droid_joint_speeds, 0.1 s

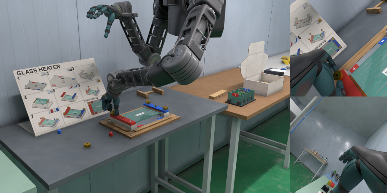R joints 10 6 -27 141 28 -64 -6, 419 42 448, 46 54 -70, 44 54 71, 96, tips 15 -12 123, 21 106 124, 4 106 125, -13 107 122. L joints 39 44 -80 106 54 -39 -10, 384 55 50, -1 0 -100, -32 95 1, 14, tips 17 -26 106, 17 -67 108, 7 -44 72, -10 -41 64. Torso joints 526. Base. Camera 528 1296 546, -22 -92 -31, -97 23 0

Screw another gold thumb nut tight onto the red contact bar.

[-0.02, 0.01, 0.00, 0.02, 0.00, -0.01, 0.00, 0.00, 0.000, 0.000, 0.000, 0.000, 0.000, 0.000, 0.000, 0.000, 0.000, 0.000, 0.000, 0.000, -0.89, -0.17, 0.65, 0.36, -1.94, -0.69, 2.19, 0.85, 0.000, 0.000, 0.000, 0.000, 0.000, 0.000, 0.000, 0.000, 0.000, 0.000, 0.011, 0.010, 0.000, 0.000, 0.000, 0.00]
